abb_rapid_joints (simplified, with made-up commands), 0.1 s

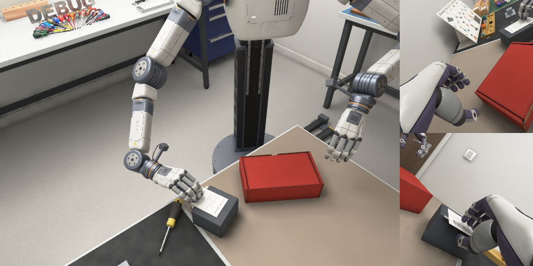R joints 28 41 -41 44 -21 64 59, 587 -311 75, 44 60 -67, 39 54 75, 25, tips 15 28 124, 21 68 125, 4 69 125, -13 68 121, -28 70 109. L joints 46 52 -70 109 42 -36 34, 532 123 162, 10 -23 -97, -83 52 -21, 50, tips 15 -14 124, 21 -80 126, 4 -80 125, -13 -79 122, -27 -82 109. Torso joints 716. Base. Camera 1159 -273 864, -74 -1 -68, 6 100 -7
T_ROB_R: MoveAbsJ [27.7,40.7,-41.1,43.8,-20.5,63.8,58.5], v10, fine, tool0;
T_ROB_R: g_MoveTo 25.3;
T_ROB_R: Set_thumb [15.3,28.3,123.7];
T_ROB_R: Set_index [20.8,68.4,125.1];
T_ROB_R: Set_middle [4.1,68.7,125.3];
T_ROB_R: Set_ring [-12.7,67.6,121.3];
T_ROB_R: Set_little [-27.7,69.7,109.4];
T_ROB_L: MoveAbsJ [45.6,52.0,-70.0,109.1,42.5,-35.7,33.7], v10, fine, tool0;
T_ROB_L: g_MoveTo 50.3;
T_ROB_L: Set_thumb [14.8,-14.2,124.5];
T_ROB_L: Set_index [20.9,-79.5,125.7];
T_ROB_L: Set_middle [4.1,-79.6,125.2];
T_ROB_L: Set_ring [-12.6,-79.4,121.6];
T_ROB_L: Set_little [-27.3,-81.7,108.9];
Set_torso [715.8];
Set_base [0.0,0.0,0.0];

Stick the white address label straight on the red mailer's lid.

T_ROB_R: MoveAbsJ [27.6,40.8,-41.0,44.0,-20.5,63.6,58.5], v10, fine, tool0;
T_ROB_R: g_MoveTo 15.8;
T_ROB_R: Set_thumb [15.7,33.5,122.8];
T_ROB_R: Set_index [20.8,64.0,124.5];
T_ROB_R: Set_middle [4.1,64.8,124.8];
T_ROB_R: Set_ring [-12.7,65.0,121.4];
T_ROB_R: Set_little [-27.7,67.1,109.4];
T_ROB_L: g_MoveTo 50.9;
T_ROB_L: Set_thumb [15.0,-14.3,124.5];
T_ROB_L: Set_index [20.9,-79.7,125.7];
T_ROB_L: Set_middle [4.2,-79.6,125.2];
T_ROB_L: Set_ring [-12.5,-79.6,121.6];
T_ROB_L: Set_little [-27.3,-81.9,108.9];
Set_base [0.0,-0.1,0.0];
